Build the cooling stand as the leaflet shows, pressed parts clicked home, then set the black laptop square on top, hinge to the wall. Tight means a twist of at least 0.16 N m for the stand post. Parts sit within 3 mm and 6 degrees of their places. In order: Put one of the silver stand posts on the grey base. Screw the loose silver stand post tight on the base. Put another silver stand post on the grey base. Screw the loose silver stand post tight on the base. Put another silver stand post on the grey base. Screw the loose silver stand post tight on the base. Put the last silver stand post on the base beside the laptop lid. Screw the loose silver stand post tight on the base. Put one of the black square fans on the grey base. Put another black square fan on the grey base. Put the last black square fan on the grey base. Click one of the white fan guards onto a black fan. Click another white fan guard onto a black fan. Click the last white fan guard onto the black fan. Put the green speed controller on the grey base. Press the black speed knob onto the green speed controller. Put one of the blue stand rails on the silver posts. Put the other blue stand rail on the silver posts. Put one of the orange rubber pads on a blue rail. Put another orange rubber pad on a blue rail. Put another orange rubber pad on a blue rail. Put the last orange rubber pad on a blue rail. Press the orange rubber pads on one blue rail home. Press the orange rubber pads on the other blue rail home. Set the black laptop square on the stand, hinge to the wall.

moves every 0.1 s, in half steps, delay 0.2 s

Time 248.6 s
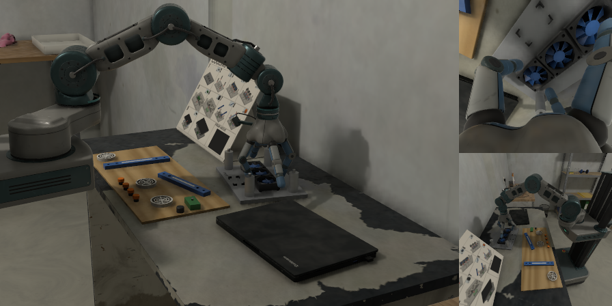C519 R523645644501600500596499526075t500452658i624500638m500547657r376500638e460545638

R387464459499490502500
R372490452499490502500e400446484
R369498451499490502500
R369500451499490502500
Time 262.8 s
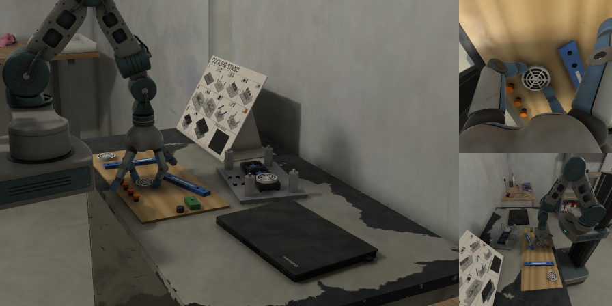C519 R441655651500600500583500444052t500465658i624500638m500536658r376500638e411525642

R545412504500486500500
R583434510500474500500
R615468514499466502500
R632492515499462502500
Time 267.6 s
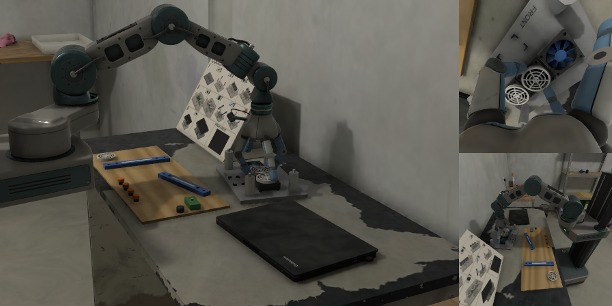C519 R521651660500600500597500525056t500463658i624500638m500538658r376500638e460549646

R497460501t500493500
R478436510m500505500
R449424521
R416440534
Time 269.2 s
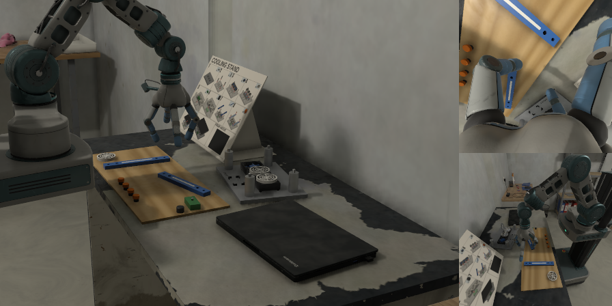C519 R451635688500600500598500522073t500454658i624500638m500546658r376500638e404523656

R379500549499500502500
R382500548499502502500
R384498547
R399498541
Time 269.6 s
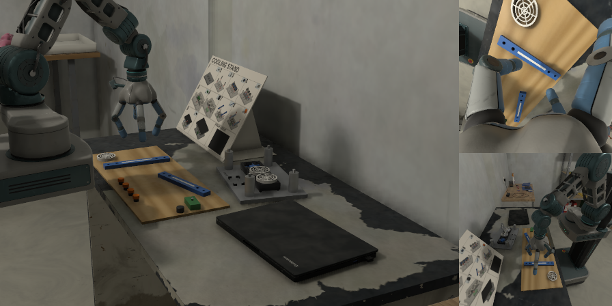C519 R425635698500600500598500521073t500454658i624500638m500546658r376500638e389521658

R416500532e453506504
R445502522
R464500514
R483500507500502500500
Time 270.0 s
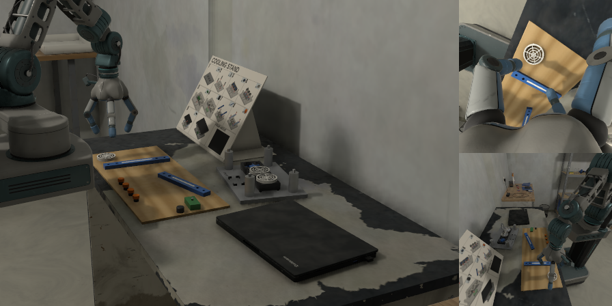C519 R405635706500600500598500520073t500454658i624500638m500546658r376500638e379522659

hold
hold
hold
hold
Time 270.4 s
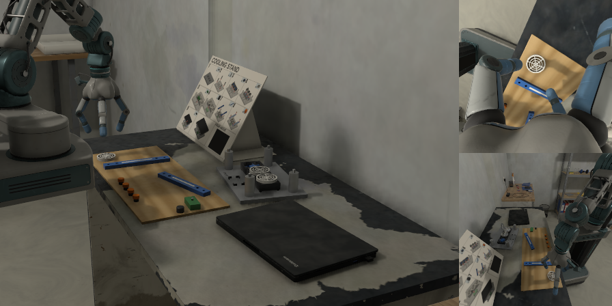C519 R402635707501600500598500519073t500454658i624500638m500546658r376500638e378522659

hold
R503514499
R503532499
R503556499501498503500
R503572499
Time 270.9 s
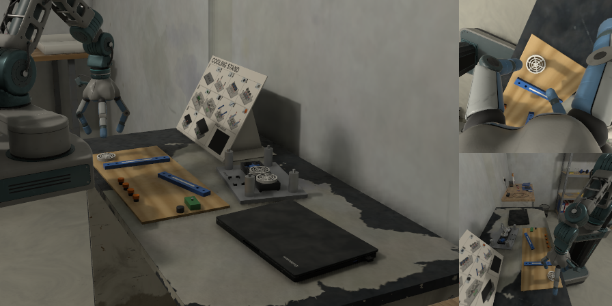C519 R402638707500600500598500519073t500454658i624500638m500546658r376500638e379523661

R503574499
R502566501
R500546500
R500528500
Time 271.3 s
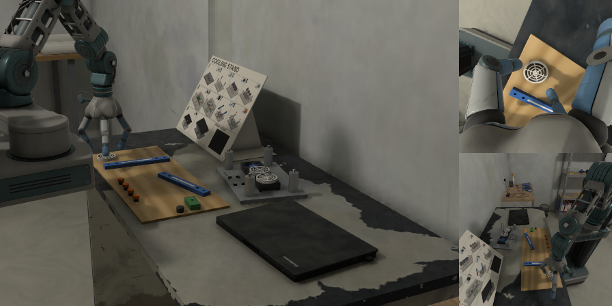C519 R403653707499600500598501520073t500454658i624500638m500546658r376500638e384530668

R500512500
hold
hold
hold
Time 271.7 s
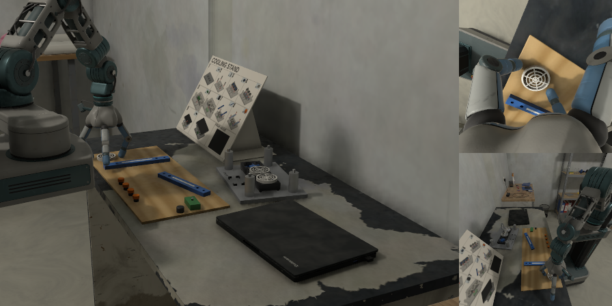C519 R403657707499600500598501520073t500454658i624500638m500546658r376500638e385533670

Rt500511500m500488500
hold
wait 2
Rt500504499m500495499
Rt500506499m500493498
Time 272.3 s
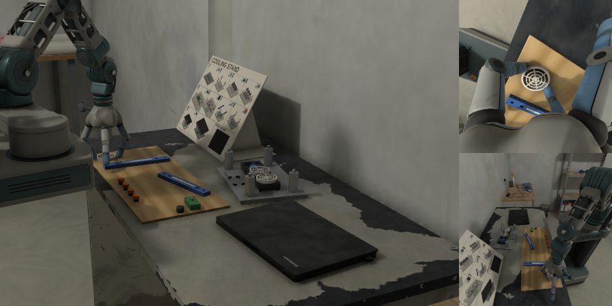C519 R403657707499600500598501520053t500464658i624500638m500537658r376500638e385532670

Rt500508498m500492497
Rt500508498m500490496
Rt500508497m500488495
Rt500508497m500486495
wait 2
R500476500
R508450496
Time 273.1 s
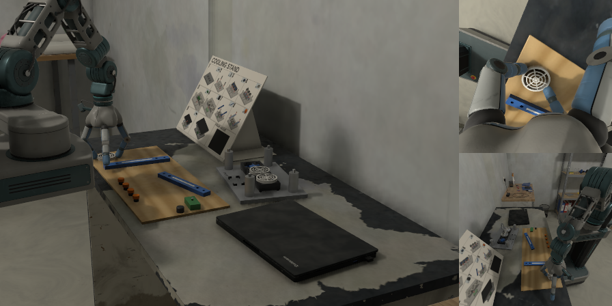C519 R403657707499600500598501520052t500465657i624500638m500537657r376500638e385532670

R540438479
R578442460498502499500
R610462447e544482462
R623486439
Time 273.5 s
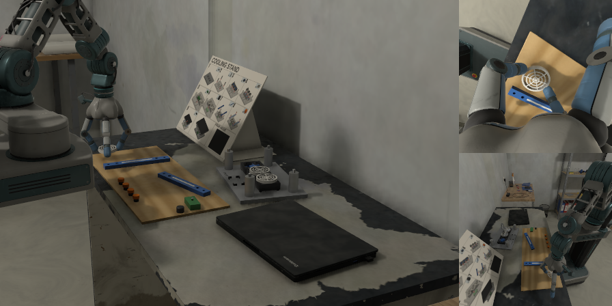C519 R408647705500600501598500520052t500465657i624500638m500537657r376500638e386526663

R628500436500502500500
R630502435
R628500434500502500500
R626500436
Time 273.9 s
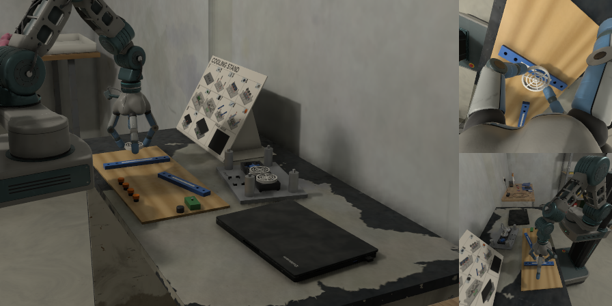C519 R433644692500600501598500519052t500465657i624500638m500537657r376500638e401525658

R627500438500502500500
R628502436
R628502436498502499500e580528480
R627502438
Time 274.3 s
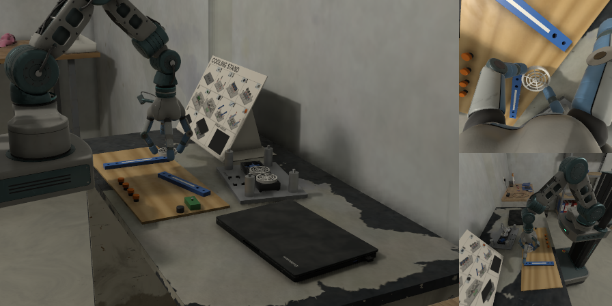C519 R460644679499600501598501518052t500465657i624500638m500537657r376500638e419528654

R630500448501502498500
R636500462501502498500
R632500494
R621500529501502498500
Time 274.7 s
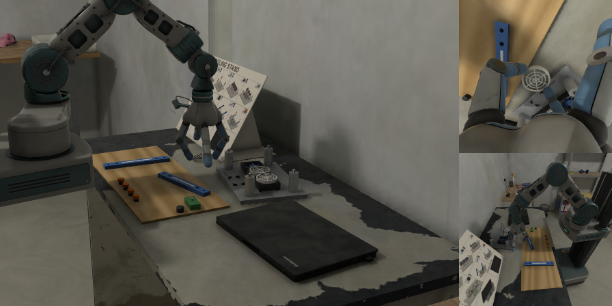C519 R487644667499600500599501517052t500465657i624500638m500537657r376500638e437535650

R603502546501502498500
R580500545
R552500536
R529500522
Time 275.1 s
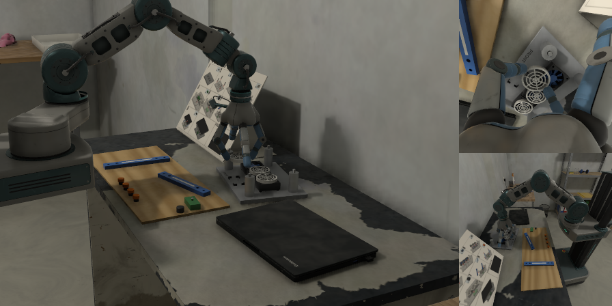C519 R511644672499600500599501516052t500465657i624500638m500537657r376500638e453545653

R513500511
hold
hold
hold
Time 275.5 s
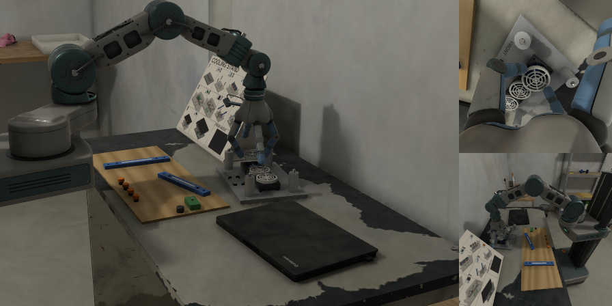C519 R517644676499600500599501516052t500465657i624500638m500537657r376500638e456547654

hold
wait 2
R500502500
R500506500
R499510497
